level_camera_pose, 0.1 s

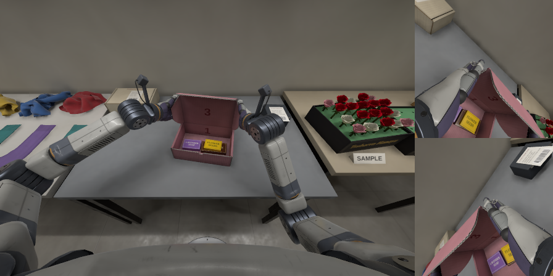R 62 365 454, -83 24 51, 56 45 70, 29, tips 56 104 74, 26 143 97, 5 153 102, -18 145 97, -40 123 84. L -72 365 473, 94 24 23, 32 -45 -83, 30, tips 56 -104 74, 27 -143 97, 4 -153 102, -17 -142 101, -40 -123 85. Base. Head 0 50. Camera 562, 0 76 65, 100 0 0
R515591363417524551556545570029t500500500i500500500m500500500r500500500l500500500 L482591368594524523532455417030t500500500i500500500m500500500r500500500l500500500 B500500500 E500500

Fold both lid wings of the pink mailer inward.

R512591365418523552556543571029t500500501l500500501 L485592368592523530538456418030t499500500i500500501m500501500r500497496l501500500 E499500
